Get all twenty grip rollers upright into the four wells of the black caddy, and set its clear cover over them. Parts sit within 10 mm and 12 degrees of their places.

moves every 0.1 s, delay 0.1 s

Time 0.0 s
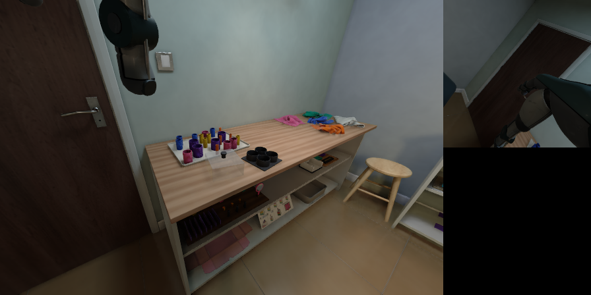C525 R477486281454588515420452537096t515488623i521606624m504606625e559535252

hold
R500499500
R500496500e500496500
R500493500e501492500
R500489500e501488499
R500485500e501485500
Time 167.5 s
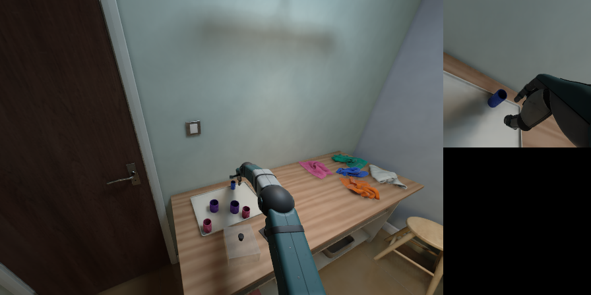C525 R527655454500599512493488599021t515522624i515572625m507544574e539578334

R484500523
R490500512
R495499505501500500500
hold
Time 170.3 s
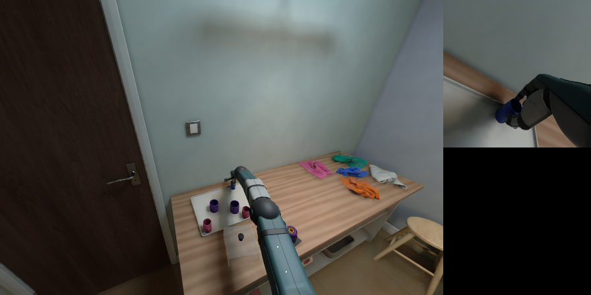C525 R521666462499599514491486599019t515524625i515570626m507544575e536599341

Rt501508498i501492498m500500497
Rt501511498i501490498
R500499500m500500497
R500492500t500511498i501490498m500500497
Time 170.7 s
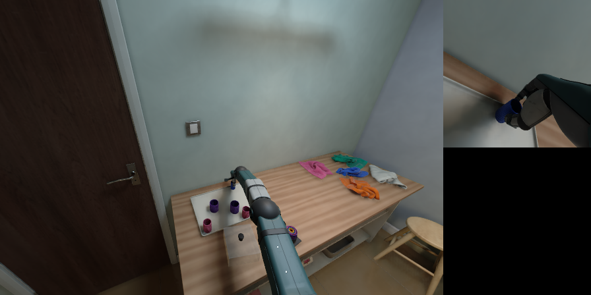C525 R521666462499599514491486599017t515524624i515569625m507544572e536599341

R500483500m500500497
R500468500m500500497
R502458498m500500497
R510459487500501500500
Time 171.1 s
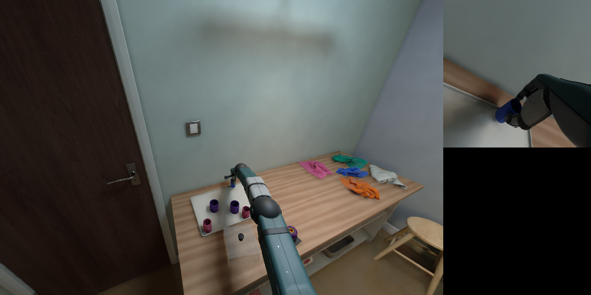C525 R521657462499599514491486599017t515525624i515569625m507544568e536593339

R519469474500503500500m500500497
R527481464500504500500
R530491458500504500500m500500497
R531498456499504500500
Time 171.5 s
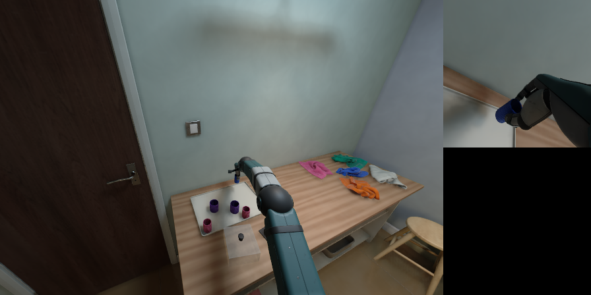C525 R529645451499599515495485599017t515525624i515569625m507544565e540569328

R532500456499505500500
R533501457499505500500m500501499
R533501457499505500500
R533501457499505500500
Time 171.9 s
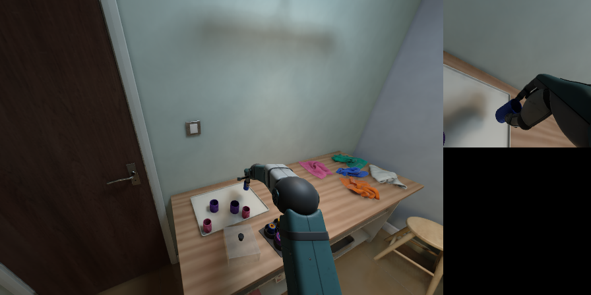C525 R541645434500599515501485599017t515525624i515569625m507544563e544558319

R533501457499506500500
R533500457499506500500
R533500457499506500500
R533500457499507500500
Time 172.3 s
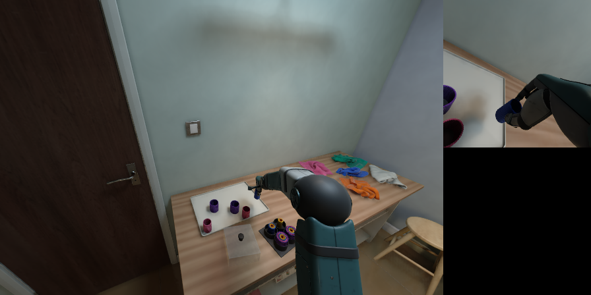C525 R556645413501599515511485598017t515525624i515569625m507545563e549546303

R534501457499507500500
R533501458499507500500
R532500460499507500500
R528500466499507500500
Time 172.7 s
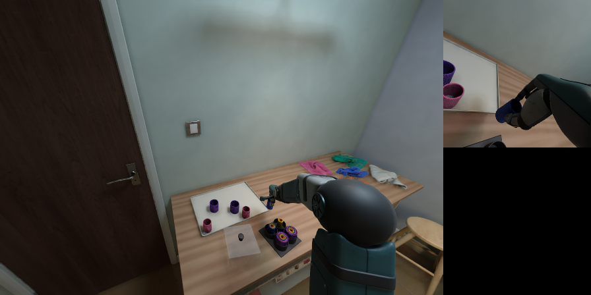C525 R569645395503599514521485597017t515525624i515569625m507545563e551540291

R522500473499505500500
R514500484499503500500
R508500491500502500500
hold
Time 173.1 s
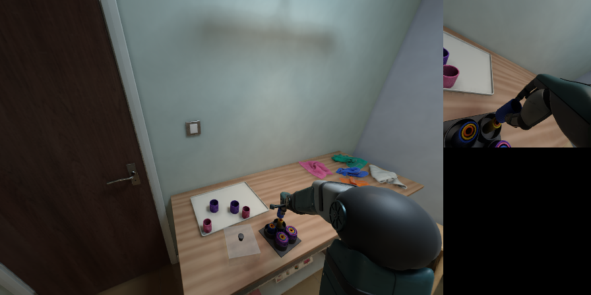C525 R576645386504599514527486595017t515525624i515569625m507545563e552538287

R502501499
hold
R501500500
hold
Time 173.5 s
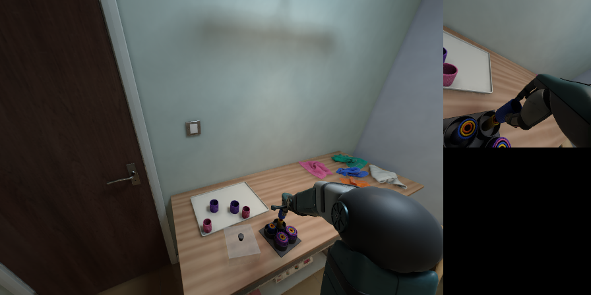C525 R577645385504599514528486595017t515525624i515569625m507545563e552538286

hold
hold
R500507500499500500500
R500514500498500500500
R501517500498500500500
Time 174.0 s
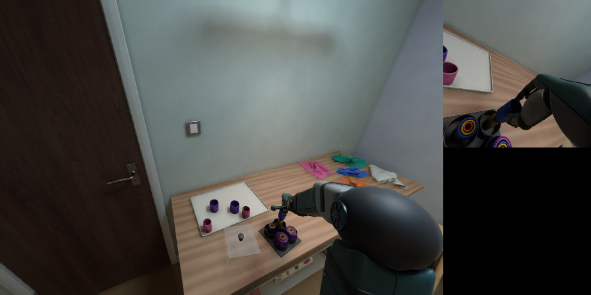C525 R577647385504599513528487595017t515525624i515569625m507545563e552538287

R500517500
R500520500499500500500
R499524500
R500527500500500500500
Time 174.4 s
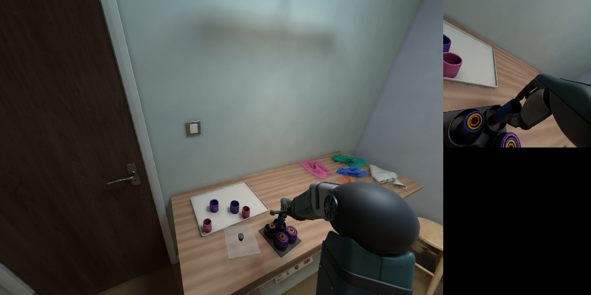C525 R577655385504599511528489595017t515525624i515569625m507545563e554541292

R500527499
R500521500
R500513500
R500505500
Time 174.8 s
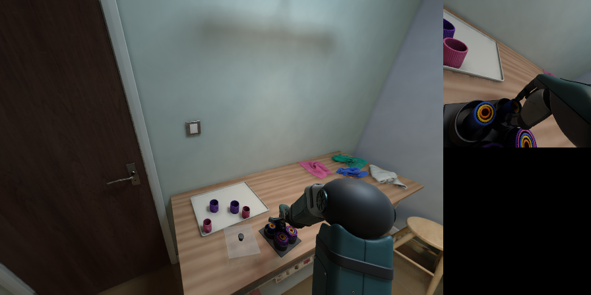C525 R577666384504599511528488595017t515525624i515569625m507545563e556545300

hold
R500500500
hold
Rt499508498i501492498
Rt500503500i501497500
Rt500499500i500501500
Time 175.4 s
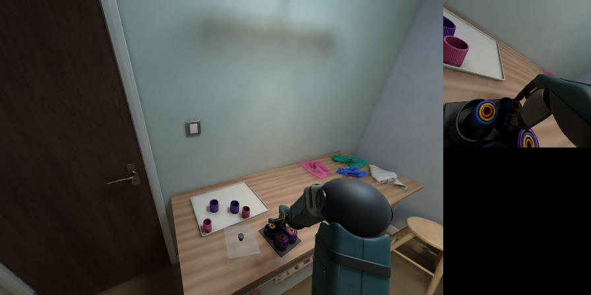C525 R577666384504599511528488595018t515525624i515569625m507545563e556545301

Rt501497500i500503500
Rt501495500i500505500
Rt500494500i500506500m500499505
Ri500504500m500499506
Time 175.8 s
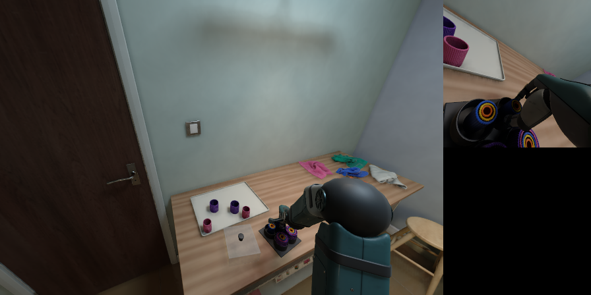C525 R577666384504599511528488595024t515521624i515574626m507545563e556545301

Rt500498500i500501500m500500506
R500499500m499500506
R500492500m499500505
R498485501m500500504
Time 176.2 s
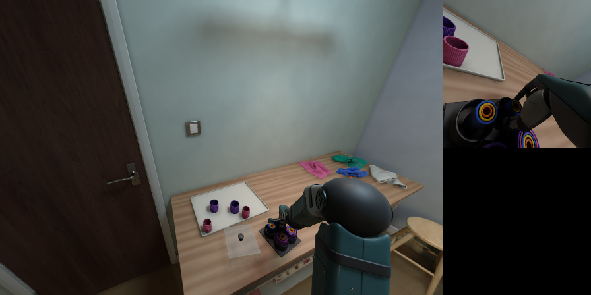C525 R577666384504599511528488595028t515518624i515576626m506544571e556545301

R489477505499497500500m500500502
R478474510498495500500
R466481516498492501500
R457490520497490501500
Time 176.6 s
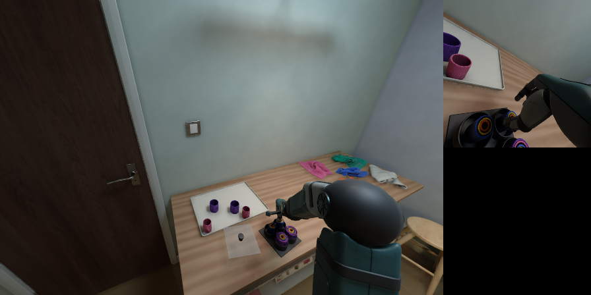C525 R571656387503599510523490597027t515518624i515576626m506544574e553542296

R452497522497489501500
R451499522497490501500
R452500521497490501500
R453500520497491501500
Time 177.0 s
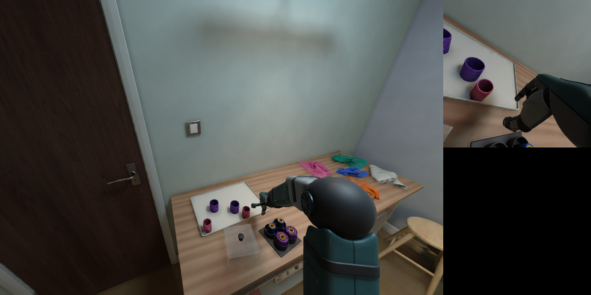C525 R549655398501600505506495600027t515518624i515576626m506544574e547544301

R460500517498492500500
R469500513498494500500
R480500508
R489500504500498501500
